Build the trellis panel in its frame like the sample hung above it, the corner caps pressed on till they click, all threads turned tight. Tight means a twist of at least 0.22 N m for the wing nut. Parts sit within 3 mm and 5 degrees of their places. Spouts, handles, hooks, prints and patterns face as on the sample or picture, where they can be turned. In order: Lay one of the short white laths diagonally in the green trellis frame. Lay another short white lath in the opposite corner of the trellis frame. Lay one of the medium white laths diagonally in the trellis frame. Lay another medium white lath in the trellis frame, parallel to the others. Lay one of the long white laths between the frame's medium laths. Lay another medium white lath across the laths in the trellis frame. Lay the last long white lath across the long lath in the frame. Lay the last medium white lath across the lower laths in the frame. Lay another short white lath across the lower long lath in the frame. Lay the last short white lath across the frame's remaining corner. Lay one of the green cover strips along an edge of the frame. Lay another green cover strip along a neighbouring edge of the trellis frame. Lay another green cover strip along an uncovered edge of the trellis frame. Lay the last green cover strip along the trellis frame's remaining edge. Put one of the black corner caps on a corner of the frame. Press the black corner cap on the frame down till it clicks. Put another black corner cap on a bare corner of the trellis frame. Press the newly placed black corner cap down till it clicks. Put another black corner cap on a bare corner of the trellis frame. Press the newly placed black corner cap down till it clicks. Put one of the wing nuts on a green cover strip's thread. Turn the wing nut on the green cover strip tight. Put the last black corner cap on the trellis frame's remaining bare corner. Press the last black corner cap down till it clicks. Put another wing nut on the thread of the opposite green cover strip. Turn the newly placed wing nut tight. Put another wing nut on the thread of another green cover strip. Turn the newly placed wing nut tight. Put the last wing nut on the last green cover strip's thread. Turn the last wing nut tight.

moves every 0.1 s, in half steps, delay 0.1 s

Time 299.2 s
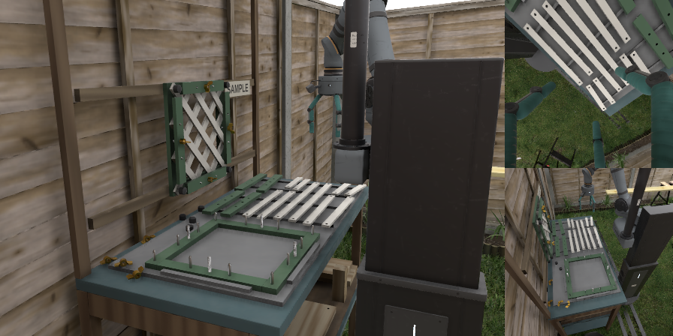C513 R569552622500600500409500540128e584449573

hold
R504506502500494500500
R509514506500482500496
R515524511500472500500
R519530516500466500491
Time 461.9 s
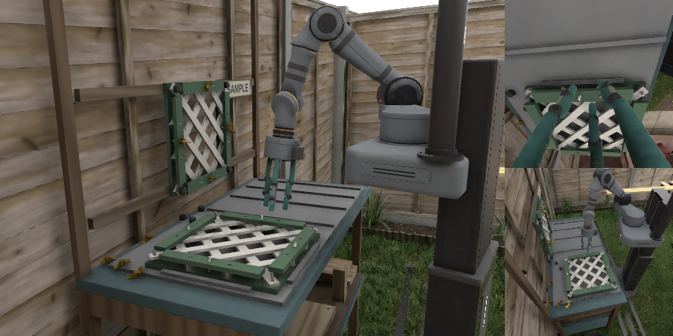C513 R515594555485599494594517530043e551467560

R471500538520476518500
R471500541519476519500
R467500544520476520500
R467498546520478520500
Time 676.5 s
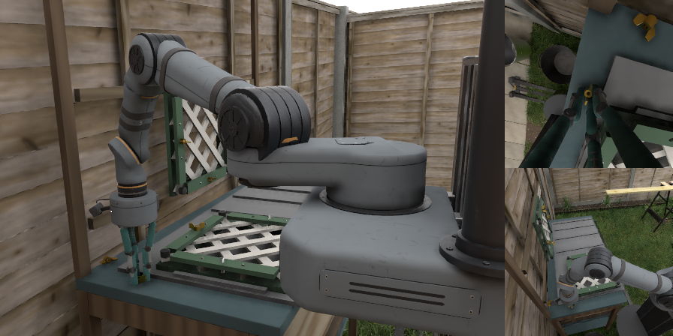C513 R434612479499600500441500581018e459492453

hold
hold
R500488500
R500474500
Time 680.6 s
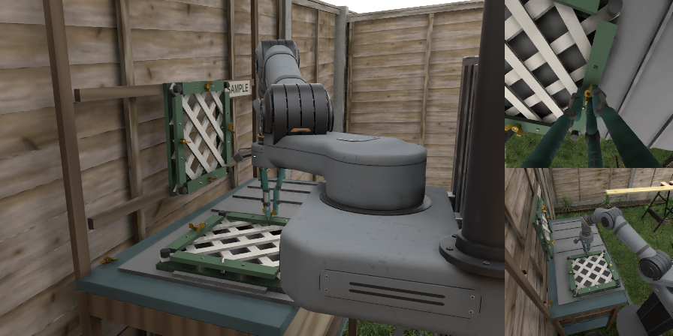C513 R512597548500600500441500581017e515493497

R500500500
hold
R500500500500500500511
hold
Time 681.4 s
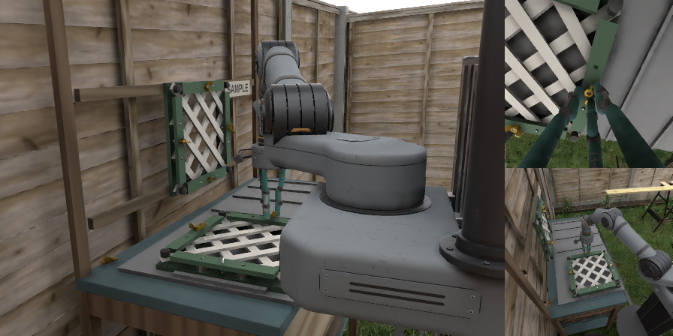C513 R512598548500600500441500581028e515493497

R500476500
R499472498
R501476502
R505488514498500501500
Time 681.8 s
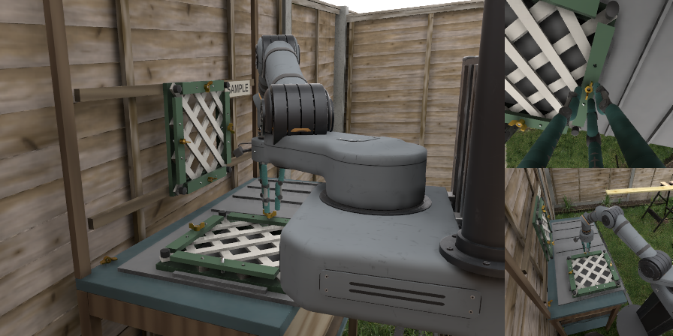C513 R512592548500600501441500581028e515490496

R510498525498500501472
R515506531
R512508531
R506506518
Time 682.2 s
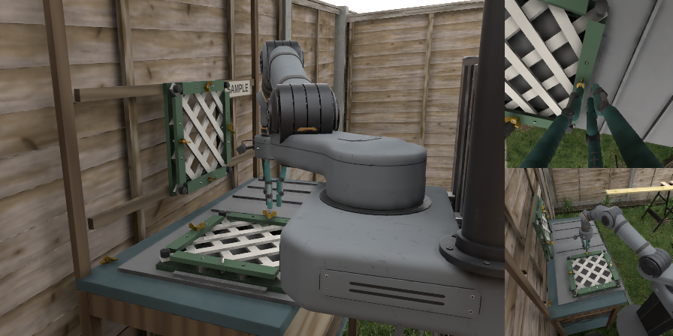C513 R514592553500600500441500581018e518493499

hold
hold
hold
hold
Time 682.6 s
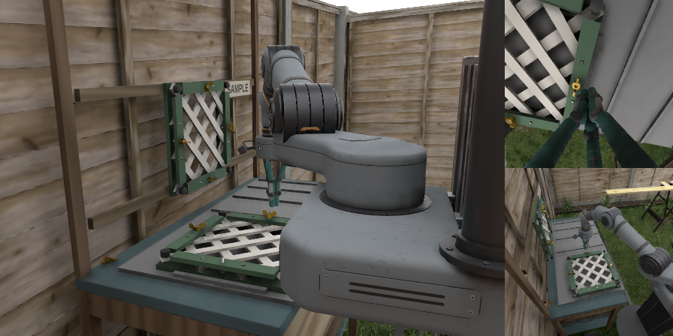C513 R515593555500600500441500581002e519495501

hold
R500506500
R499512498
R499514498
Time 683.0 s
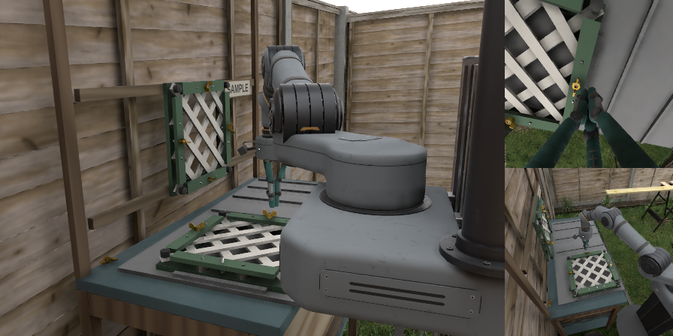C513 R515594555500600500441500581002e519495501

R500512497
R505508496500496500500
R509502491500492500500
R516500481500486500500
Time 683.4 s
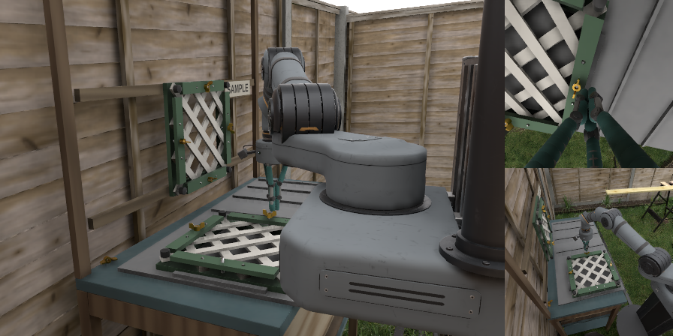C513 R515596554500600500440500580002e519496501

R519500471500480500500
R511500460500476500500
R496500454500472500500e487472472
R478500456499470498500
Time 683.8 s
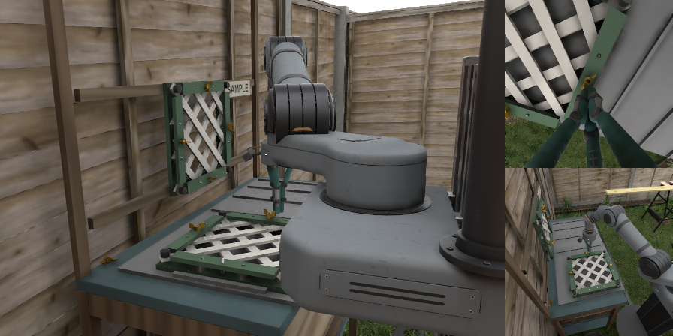C513 R518596547499600501428499569002e520491498

R462500468499470498500
R452502485497470500500
R450502506498470501500
R457502526498470501500
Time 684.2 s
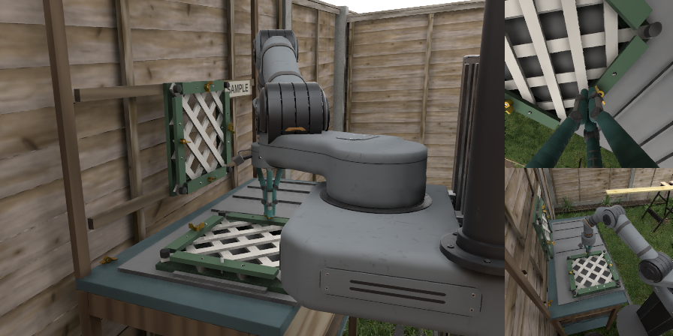C513 R510596542500600500414500551002e514488494

R471500541500470500500
R494500549501470502500
R513500552501470502500
R533500543503470500500
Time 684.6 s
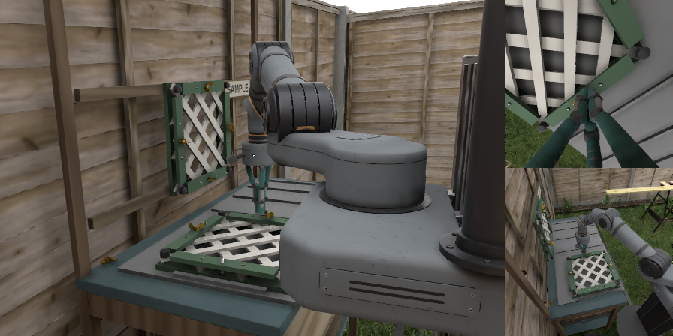C513 R506596550500600499405500530002e512493498

R546500526503470500500
R548500502501470502500
R549500482500470500500
R539500465500470500500
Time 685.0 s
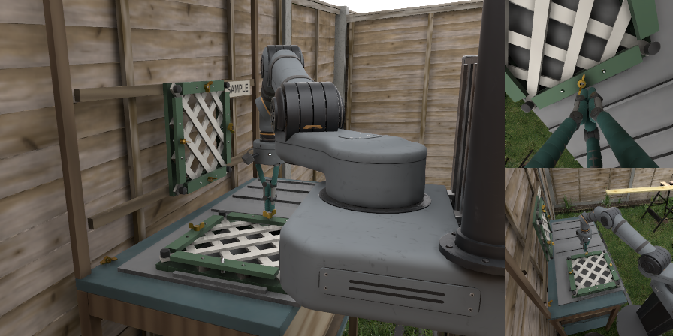C513 R514596553499600500400499507002e518495502

R519500454500470500500
R495500452500470497500
R474500454498470497500
R458500469497470500500
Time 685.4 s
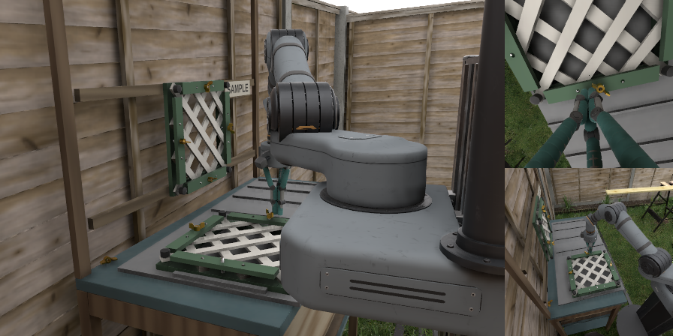C513 R517596545500600501401500484002e520487497

R451500486497470500500
R453502510499470498500
R461502528500470500500
R476500545501470502500
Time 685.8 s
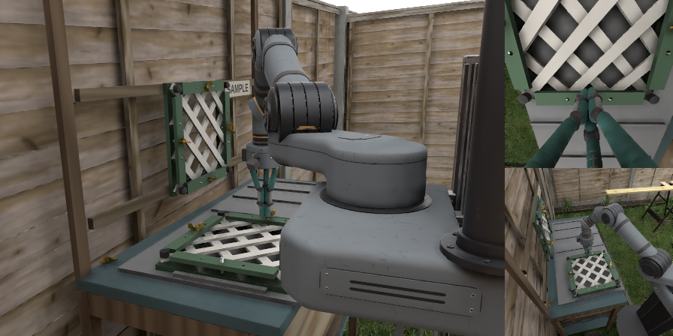C513 R506596544501600499409500459002e513488497

R493500552501470502500
R517500547501470502500
R534502537501472502500
R550500521503472500500
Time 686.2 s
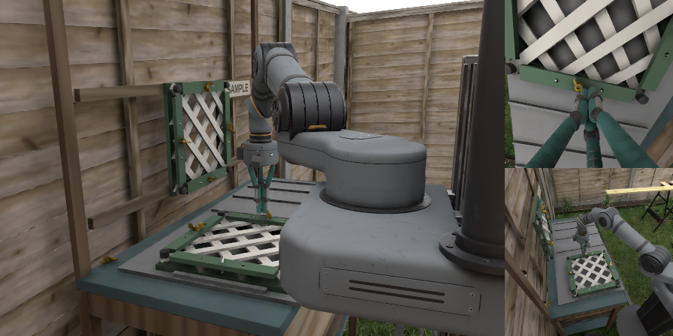C513 R507596552500600499419500441002e515494501

R554500503503470500500
R548500480500470500500
R532500462499470498500
R512500452499470498500
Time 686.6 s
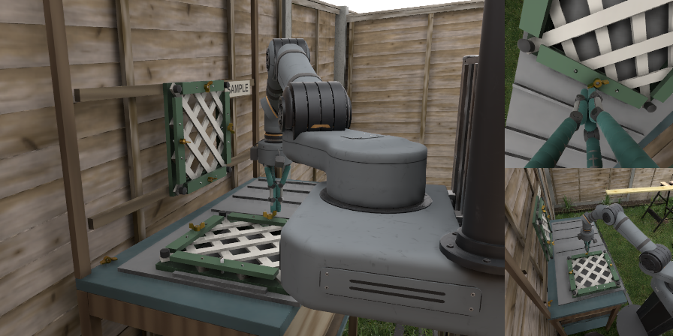C513 R517596552499600501434500424002e522491502

R494500448499470498500
R474500457499470498500
R459500471497470500500
R450500492497470500500
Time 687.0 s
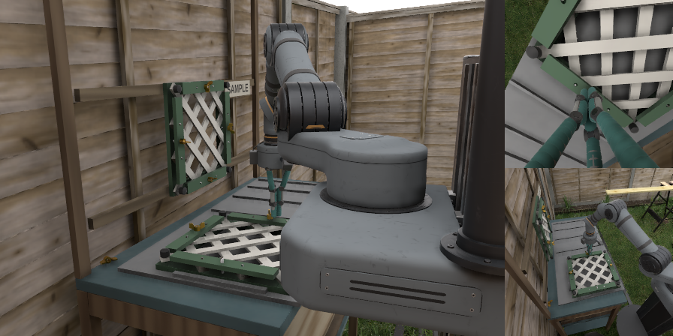C513 R515596542500600501453501412002e520484498

R449502512498470501500
R461502531500470500500
R477500544501470502500
R498500548501470502500
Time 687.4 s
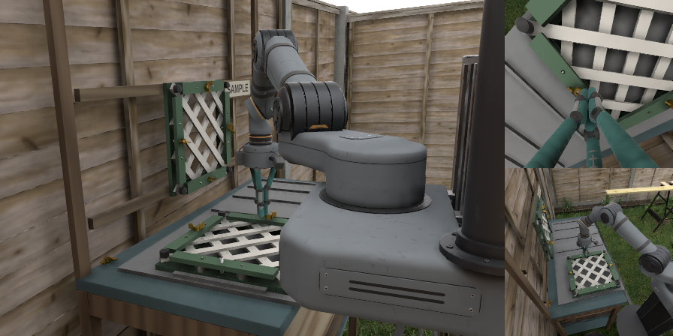C513 R506597545501600499475499403002e514487499

R519500550504470502500
R538500539504470502500
R547500520501472502500
R549500496500472500500
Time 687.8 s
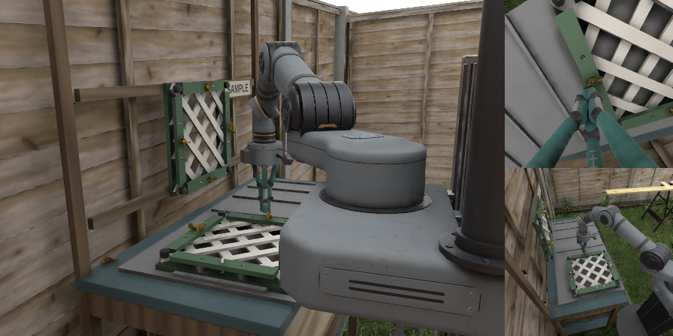C513 R510597554500600500498500400002e518493503

R544500478502470499500
R531500460500470497500
R514500451499470498500
R490500453499470498500
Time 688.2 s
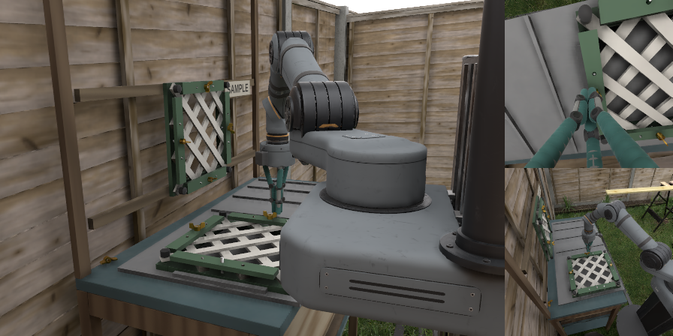C513 R518597549500600501521501402002e523488502

R472500458497470500500
R454500474497470500500
R448502493497470500500
R452500515500470500500
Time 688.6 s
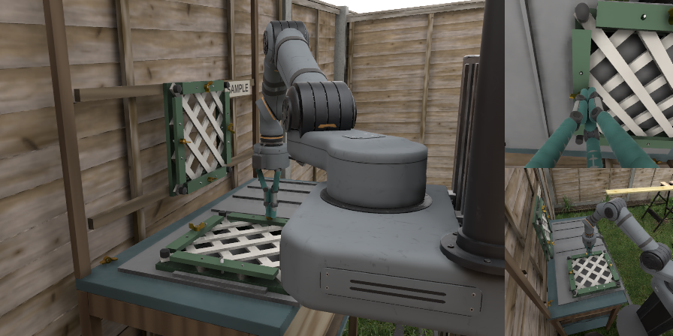C513 R512597542500600501542500409002e520482499

R464500531500470500500
R483500545501470502500
R501498549501472502500
R506484532501484502500
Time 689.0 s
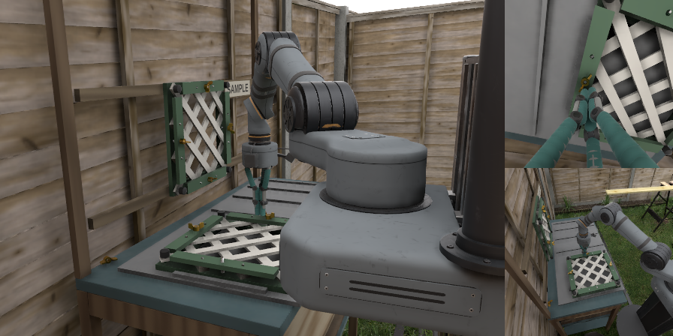C513 R505597548500600500562500422002e516488501

R505472511
R511478495
R519496486500500500540
R525506487500500500540
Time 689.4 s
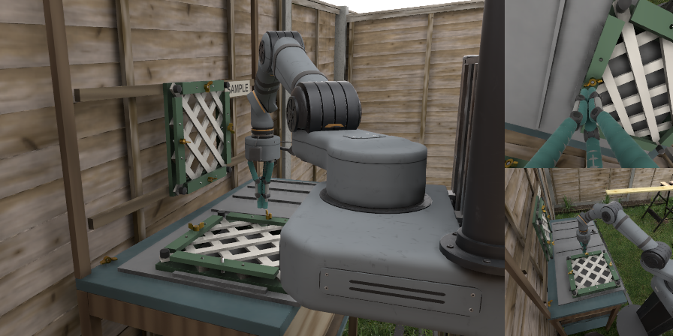C513 R508593550500600501566501425002e518488501

R526506488500500500540
R517502493500500500540
R505502496499500498534
hold
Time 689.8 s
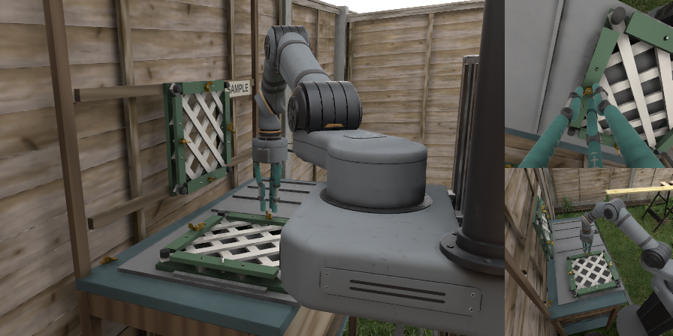C513 R512594548500600501566501425029e521485501

hold
hold
hold
hold
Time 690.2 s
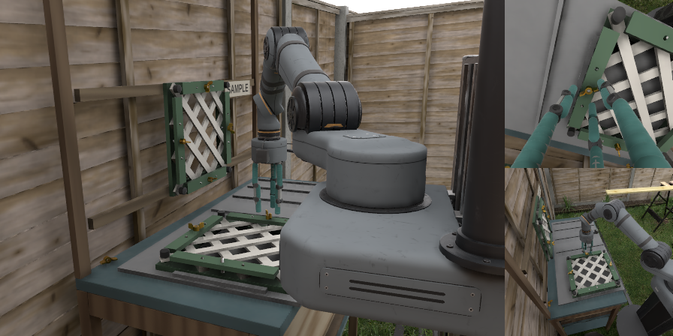C513 R512594548500600500566500425050e521485501

hold
hold
R500500497
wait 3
R498504501500494500500
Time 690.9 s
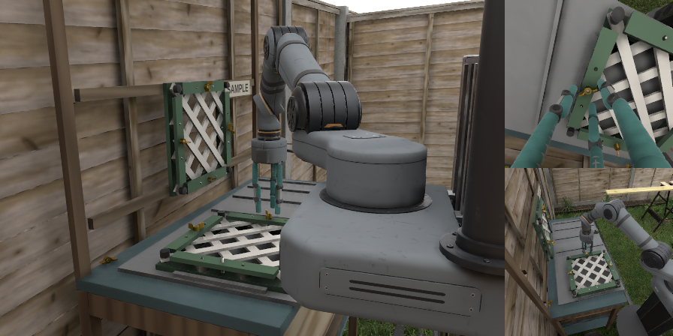C513 R512594548500600500566500425050e521485501

R498510501500486500500
R498516501500484500500
R498520501500486500485
R497520500500490500500
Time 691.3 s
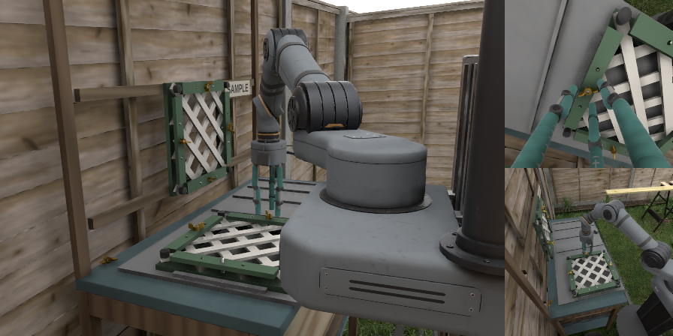C513 R512596548500600500572500430050e520487501

R499516498
R500508500
hold
hold
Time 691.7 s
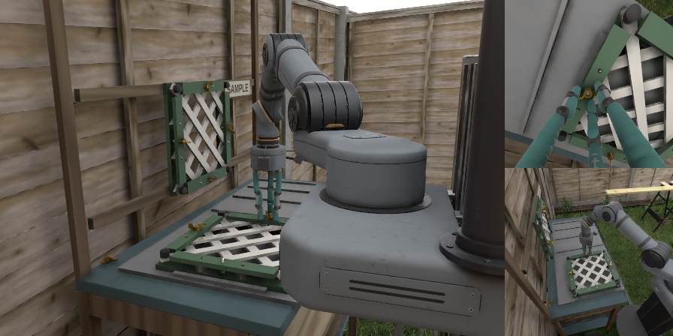C513 R511599548500600500575500434035e520489502

R500500500500500500465
hold
hold
hold
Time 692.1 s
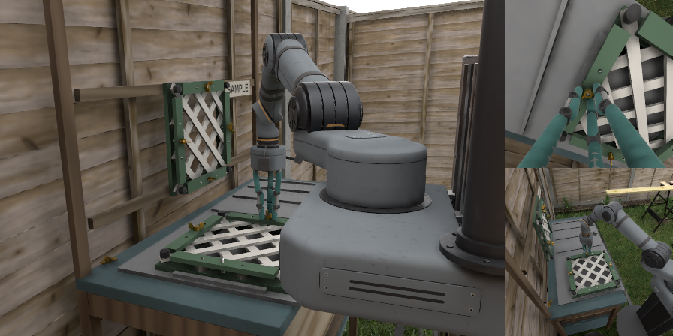C513 R511599548500600500575500433023e520489502

hold
hold
hold
hold
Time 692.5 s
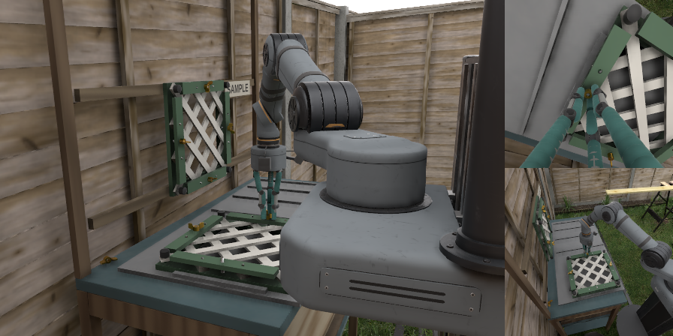C513 R511599548500600500575500434017e520489502

hold
hold
R500500500500540500500
R499500498500580500500
R499500498500594500500
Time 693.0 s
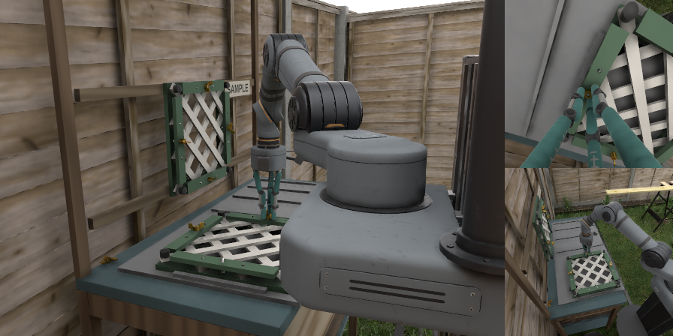C513 R511599548500600500566500425017e520489502

R499500498500594500500
R500500500500594500500
R500500500500594500500
R502500499500594500500
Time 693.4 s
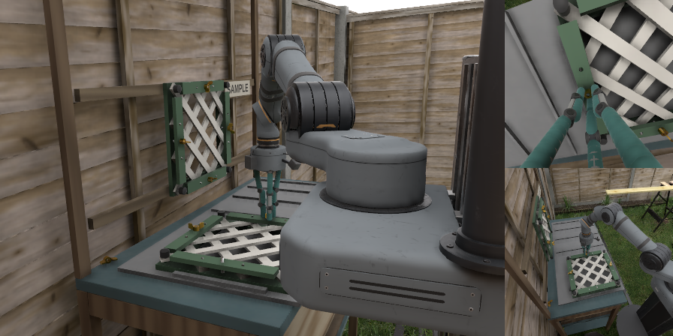C513 R511599548500600500501500400017e519490502

R502500499500594500500
R500500497500594500500
R500500497500594500500
R500500497500594500500
